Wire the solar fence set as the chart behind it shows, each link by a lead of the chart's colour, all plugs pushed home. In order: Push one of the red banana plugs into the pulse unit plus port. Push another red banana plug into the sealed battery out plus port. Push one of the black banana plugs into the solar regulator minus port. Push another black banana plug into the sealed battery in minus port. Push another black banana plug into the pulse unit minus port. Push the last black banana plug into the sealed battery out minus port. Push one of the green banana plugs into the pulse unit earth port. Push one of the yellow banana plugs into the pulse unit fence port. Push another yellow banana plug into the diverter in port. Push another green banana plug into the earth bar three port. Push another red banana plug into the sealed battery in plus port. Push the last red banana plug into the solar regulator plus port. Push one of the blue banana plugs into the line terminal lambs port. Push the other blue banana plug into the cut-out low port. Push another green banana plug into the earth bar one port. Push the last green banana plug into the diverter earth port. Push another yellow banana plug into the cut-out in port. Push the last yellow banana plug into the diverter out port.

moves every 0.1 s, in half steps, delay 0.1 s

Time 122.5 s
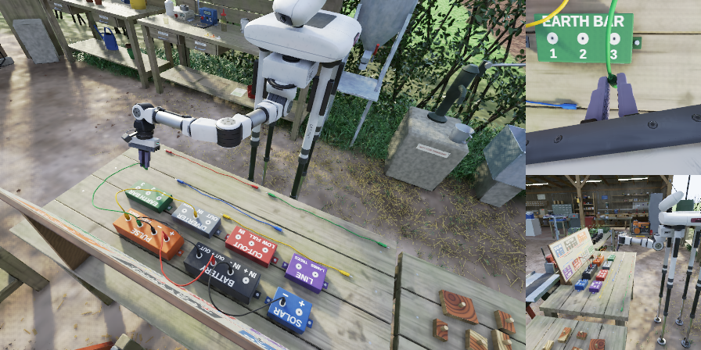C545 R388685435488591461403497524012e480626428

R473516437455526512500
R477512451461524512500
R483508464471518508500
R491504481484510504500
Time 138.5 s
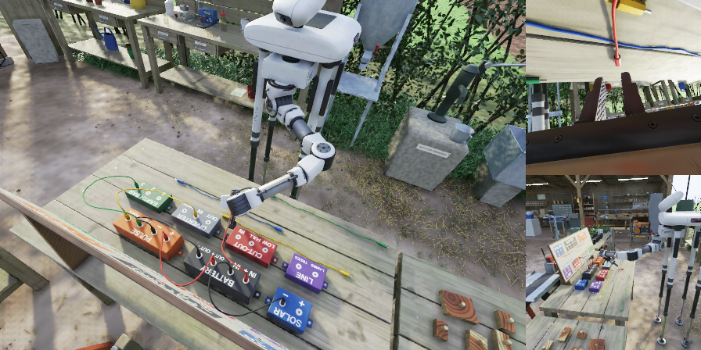C545 R486696409488571570401499485022e567638419

R494512503
hold
hold
hold
hold
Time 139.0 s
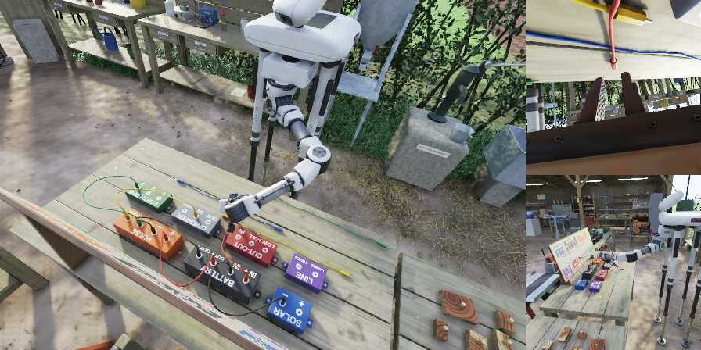C545 R485699409487567573402500483022e564643418

R500498500
hold
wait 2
R495514525
R491530550500504500500
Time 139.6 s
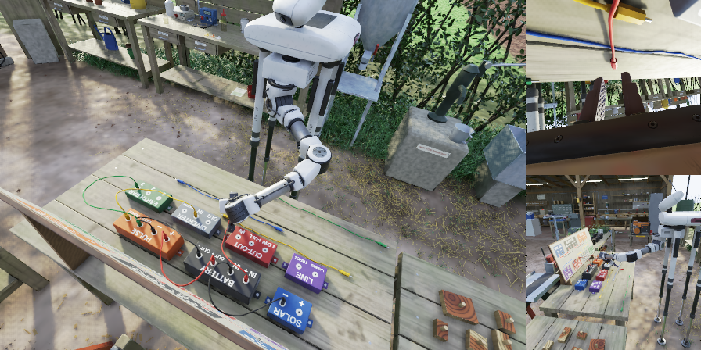C545 R485699409487567573402500483022e564642418

R489544566500508500500e507522507
R491548564500508500500e503522506
R494546545500508500500e499520504
R497536525500506502500e494518501
